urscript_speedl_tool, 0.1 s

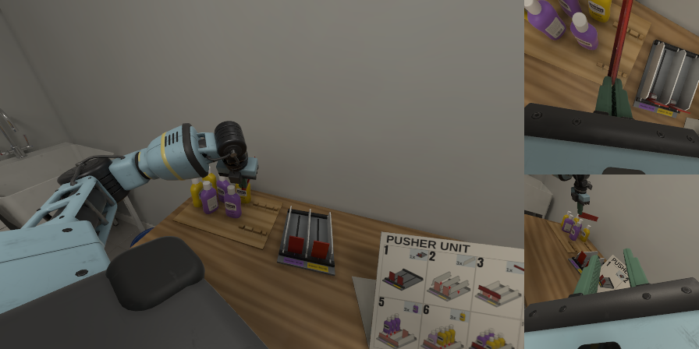R 346 256 35, -41 -1 91, 66 -70 29, 36. L -64 354 524, 6 90 44, 99 1 -17, 3. Base. Head 41 31. Camera 1433, 0 52 85, 100 0 0

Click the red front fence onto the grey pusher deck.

speedl(in_tool([0.000, 0.000, 0.000, 0.00, 0.00, 0.00]), a=5) # right
rq_move(172) # right
speedl(in_tool([-0.031, 0.057, 0.037, -0.28, 0.01, 0.58]), a=5) # left
rq_move(255) # left
set_base([0.000, 0.000, 0.00])
set_head([0.00, 0.00])
